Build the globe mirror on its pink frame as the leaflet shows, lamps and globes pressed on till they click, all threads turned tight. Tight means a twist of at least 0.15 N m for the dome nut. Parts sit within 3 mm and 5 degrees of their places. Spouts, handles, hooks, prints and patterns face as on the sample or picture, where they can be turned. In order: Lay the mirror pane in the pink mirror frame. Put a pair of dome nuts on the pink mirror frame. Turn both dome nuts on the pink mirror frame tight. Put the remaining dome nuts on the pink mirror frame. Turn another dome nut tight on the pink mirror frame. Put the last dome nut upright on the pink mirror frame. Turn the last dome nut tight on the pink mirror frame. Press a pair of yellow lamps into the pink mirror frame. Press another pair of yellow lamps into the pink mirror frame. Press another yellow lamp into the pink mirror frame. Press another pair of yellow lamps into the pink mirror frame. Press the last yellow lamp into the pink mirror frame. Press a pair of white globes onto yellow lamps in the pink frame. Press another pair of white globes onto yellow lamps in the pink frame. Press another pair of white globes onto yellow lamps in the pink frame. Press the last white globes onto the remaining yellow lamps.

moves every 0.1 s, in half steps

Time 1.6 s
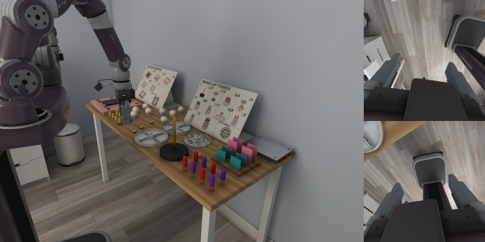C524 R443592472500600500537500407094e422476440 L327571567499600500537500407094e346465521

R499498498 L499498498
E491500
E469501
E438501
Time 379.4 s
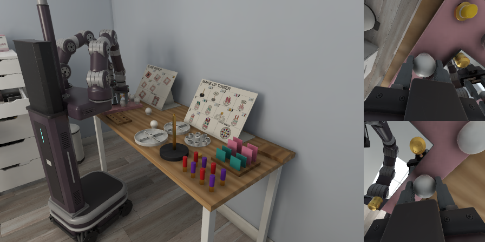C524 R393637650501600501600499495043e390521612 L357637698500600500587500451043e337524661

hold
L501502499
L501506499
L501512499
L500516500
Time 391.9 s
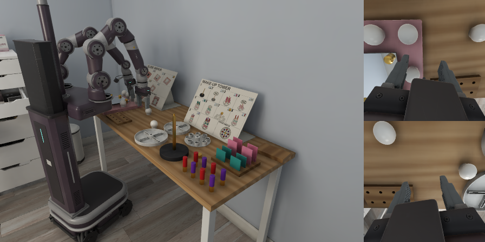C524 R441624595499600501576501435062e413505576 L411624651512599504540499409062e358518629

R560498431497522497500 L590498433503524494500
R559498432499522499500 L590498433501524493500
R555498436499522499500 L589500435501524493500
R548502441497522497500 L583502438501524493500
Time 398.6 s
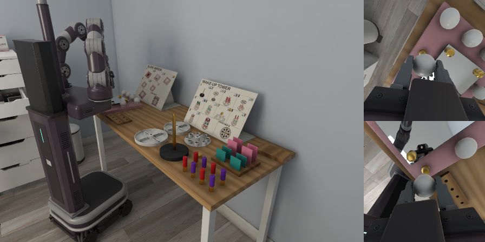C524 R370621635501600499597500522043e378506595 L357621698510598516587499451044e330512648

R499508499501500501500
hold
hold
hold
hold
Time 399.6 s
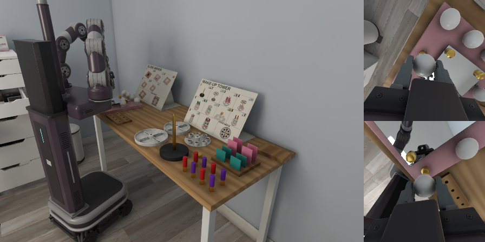C524 R370622634500600499597500522043e378507596 L357622698509598517587500452044e330512649

R501514496 L498516496
R505532494 L498534496
R505546494 L497548497
R503548497 L499548499
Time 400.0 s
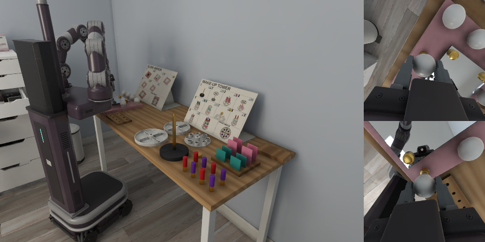C524 R371628634500600499597500522043e378510600 L357628698509598516587500452044e332516652

R500540497 L500540497
R500528497 L500528497
R500518497 L500520497
R500516497 L500516497
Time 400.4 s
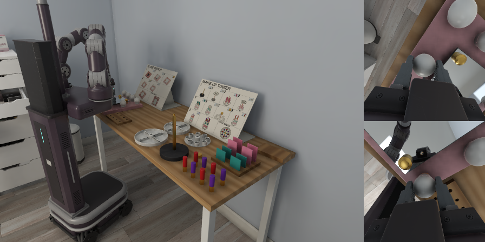C524 R371635634500600499597500522043e377514604 L357636698510598516587500451044e334520655

L501508499
hold
hold
hold
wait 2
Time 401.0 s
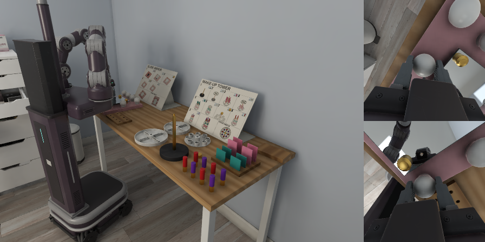C524 R371636634500600499597500522043e376515605 L357637698510598516587500452044e334521655

L499504499
L499510499
L500512497
L500518497
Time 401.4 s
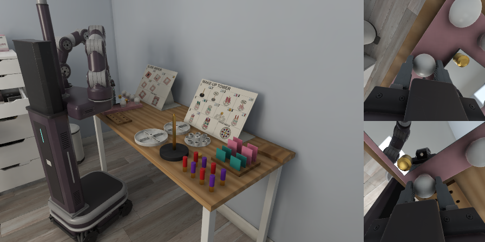C524 R371636634500600500597500522043e376515605 L357637698510598517587500451044e334522656

L500518500
L500522500
hold
L500522500
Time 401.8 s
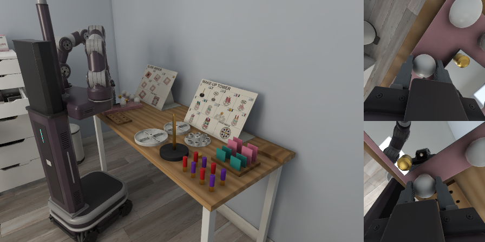C524 R371636634500600500597500522043e376515605 L357638698510598517587500452044e334522656

hold
hold
hold
R501504499
R501508499
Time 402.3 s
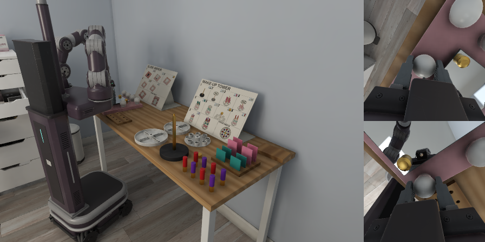C524 R371636634500600500597500522043e376515605 L357638698510598517587500452044e334522656

R500512500
R499514499
R499518499
R500520497
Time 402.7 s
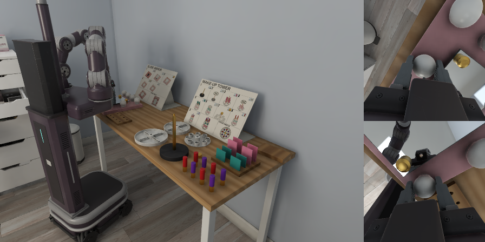C524 R371637634501600500597499523043e376516606 L357638698510598517587500452044e334522656

hold
hold
R500520497
hold
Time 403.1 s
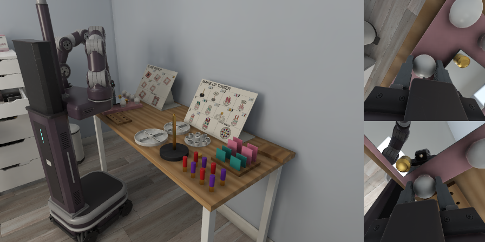C524 R371637634501600500597499523044e376516606 L357638698510598518587500452044e334522656

hold
hold
hold
R498506496 L500508497
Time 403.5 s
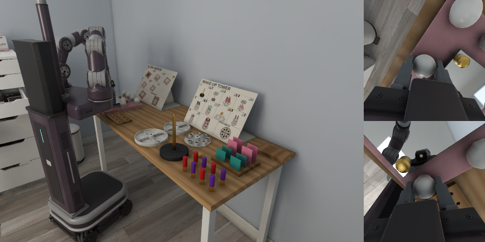C524 R371638634501600500597499523043e376517607 L357638698510598518587500452044e334522656

R498498496499500501510 L500500497499500501510
R498496496499500501509 L500498497499500501508
hold
L500496497
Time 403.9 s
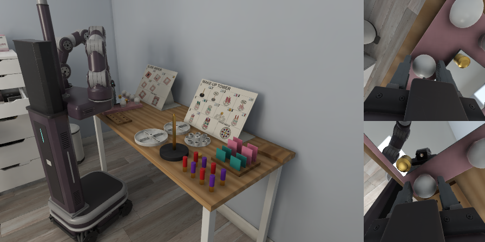C524 R371637634500600500597500523052e376516606 L357638698509598517587500452052e334522656

hold
R500498500
R500496500 L500496500
R500482497 L500480497
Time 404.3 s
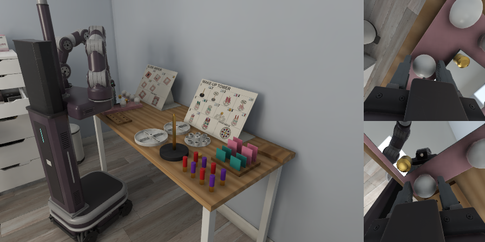C524 R371637634500600500597500523052e376516606 L357637698509598517587500452052e334522656

R500464497 L500460497
R500442497 L500438497
R500428497 L500426497
R500422497 L500420497
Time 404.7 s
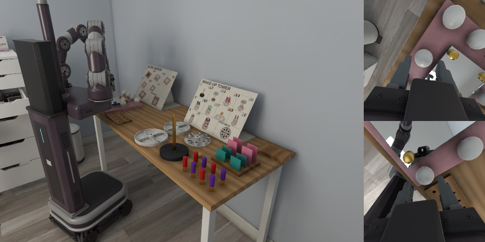C524 R371624634500600500597500523052e378509598 L357624698509598517588500452052e331514650

R501428499 L500426497
R501444499 L501442499
R500462500 L501460499
R500482500 L500480497
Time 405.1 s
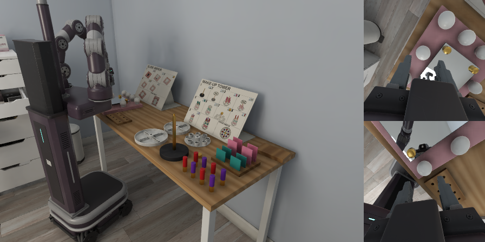C524 R371613634500600500597500523052e380503590 L357613698509598517588500452052e328508645

hold
R500498497
hold
hold
hold
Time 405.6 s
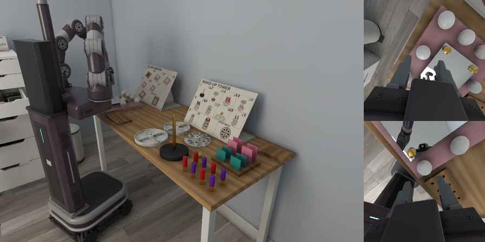C524 R371613634500600500597500523052e380502590 L357613698509598517588500452052e328508644

hold
hold
hold
hold
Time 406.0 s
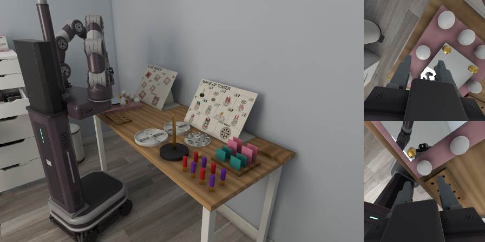C524 R371613634500600500597500523052e380502590 L357613698509598517588500452052e328508644

hold
hold
hold
hold
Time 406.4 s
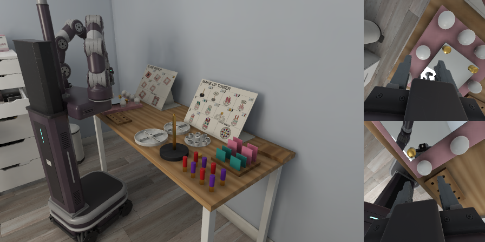C524 R371613634500600500597500523052e380502590 L357613698509598517588500452052e328508644

done
